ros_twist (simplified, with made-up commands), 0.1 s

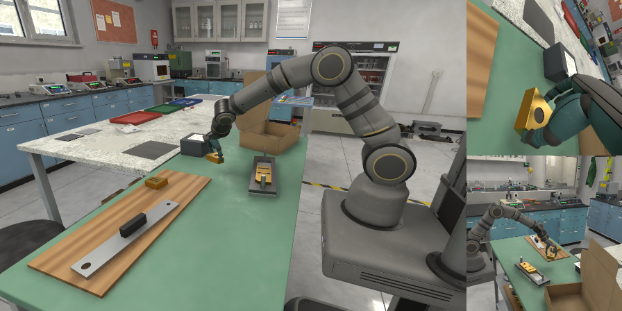R 566 -130 885, -13 -16 -98, 77 -63 0, 33, tips 13 8 105, 13 70 105, 5 38 53. Base. Camera 253 618 1224, 29 -88 -39, -95 -32 2

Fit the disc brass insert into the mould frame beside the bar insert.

twist: {linear: {x: -0.049, y: -0.023, z: 0.000}, angular: {x: -0.03, y: 0.02, z: -0.73}}
gripper: {position: 0.018}
thumb: {thumb_x: 0.000, thumb_y: 0.000, thumb_z: 0.000}
index: {index_x: 0.000, index_y: 0.000, index_z: 0.000}
middle: {middle_x: 0.000, middle_y: 0.000, middle_z: 0.000}
cmd_vel: {linear: {x: 0.000, y: 0.000}, angular: {z: 0.00}}
